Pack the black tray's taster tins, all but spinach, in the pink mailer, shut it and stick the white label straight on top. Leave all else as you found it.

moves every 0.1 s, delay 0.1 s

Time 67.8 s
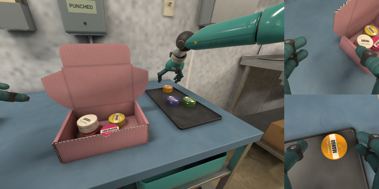C525 R537549402491583555599500516078t500452646i512547646m488547647e580488307 L424527307533557575591500460079t500549645i512452647m488452647e371501197 E483525

R503519498i500488500
R501521499t500511500i500488500m500488500
R500518500t500501500i500498500m500499500
R500511500t500506499i500495500m500495499
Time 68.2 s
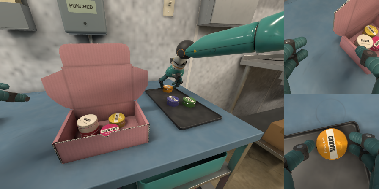C525 R537557402491583555599500516053t500465646i512534646m488535647e579492307 L424527307533557575591500460079t500549645i512452647m488452647e371501197 E483525

R500505500t500502500i500499500m500499500
Rt500506499i500496499m500495499
Rt500509498i500493499m500492499
Rt500513497i500490498m500489498
hold
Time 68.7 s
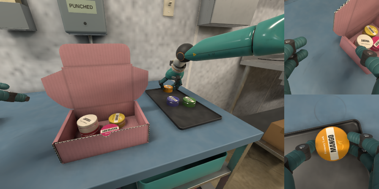C525 R537558402491583555599500516047t500468645i512532646m488532646e579492306 L424527307533557575591500460079t500549645i512452647m488452647e371501197 E483525

R500498500t500513497i500490498m500489498
R500489500
R500478499
R498467492
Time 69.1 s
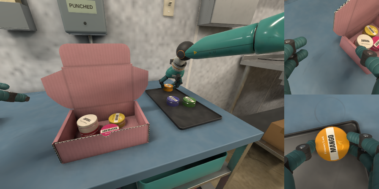C525 R537553401491583555599500516047t500468645i512532646m488532646e581490307 L424527307533557575591500460079t500549645i512452647m488452647e371501197 E483525

R496462483
R493471469
R490484457
R489494451
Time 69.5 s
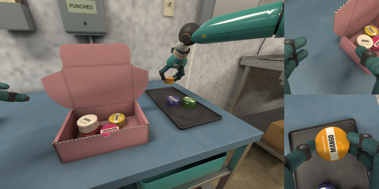C525 R534541389491583556599500516047t500468645i512532646m488532646e592484304 L424527307533557575591500459079t500549645i512452647m488452647e371501197 E483525

R488497450
R488499449
R487499449
R487499449
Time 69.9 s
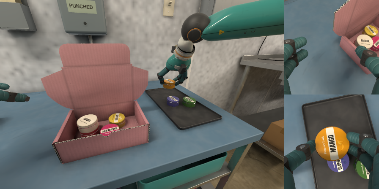C525 R529540367491583556599500516047t500468645i512532646m488532646e600483300 L424527307533557575591500459079t500549645i512452647m488452647e371501197 E483525

R487499449
R484499451
R479499453
R472498458
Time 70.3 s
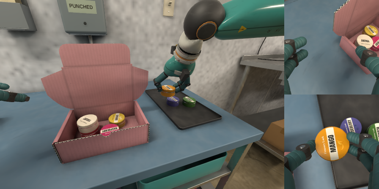C525 R522539345491583556599500516047t500468645i512532646m488532646e600485300 L424527307533557575591500459079t500549645i512452647m488452647e371501197 E483525

R465498463
R459498471
R454498477
R451498482
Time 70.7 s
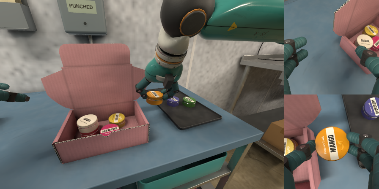C525 R504538332491583555599500516047t500468645i512532646m488532646e584491305 L424527307533557575591500460079t500549645i512452647m488452647e371501197 E483525

R451499484
R454501487
R458502490e456496504
R469504494e468488504
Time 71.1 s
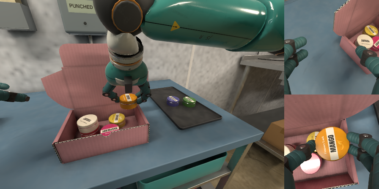C525 R484539326491583555599500516047t500468645i512532646m488532646e562493308 L424527307533557575591500460079t500549645i512452647m488452647e371501197 E483525

R481504497e481492502
R492504498
hold
hold
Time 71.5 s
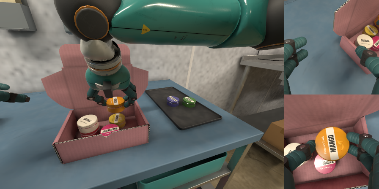C525 R479540325491583555599500516047t500468645i512532646m488532646e557491309 L424527307533557575591500460079t500549645i512452647m488452647e371501197 E483525

R500500500
R499502501
R498509505
R498516508
R498521508
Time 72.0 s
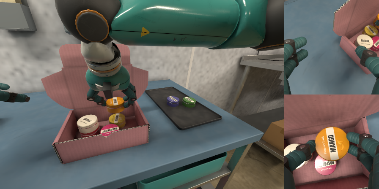C525 R478542326491583555599500516047t500468645i512532646m488532646e557493308 L424527307533557575591500460079t500549645i512452647m488452647e371501197 E483525

R498522506
R499518503
R500511501
R500506500
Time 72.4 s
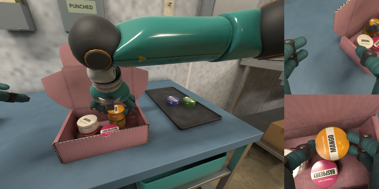C525 R478551329491583555599500516047t500468645i512532646m488532646e557496307 L424527307533557575591500460079t500549645i512452647m488452647e371501197 E483525

R500502499
hold
hold
R500501500t500510498i500493499m500492499
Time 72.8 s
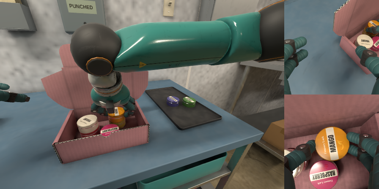C525 R478552328491583555599500516047t500468645i512532646m488532646e557497307 L424527307533557575591500460079t500549645i512452647m488452647e371501197 E483525

Rt500503500i500498500m500497500
R500500500t500499500i500501500m500501500
R500497500t500498500i500502500m500502500
R500489500t500497500i500503500m500503500
